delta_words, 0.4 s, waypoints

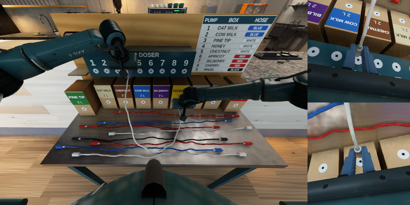R 155 437 447, 1 85 52, -100 1 0, 14. L -124 232 469, -1 86 51, -100 0 -1, 15. Base. Head 0 41. Camera 1304, 0 66 75, 100 0 0

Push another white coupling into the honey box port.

R right 6 up 1 away 29 tipaway 2 close 14 L left 10 up 1 away 26 tipaway 1 cw 1 close 15 B500500500
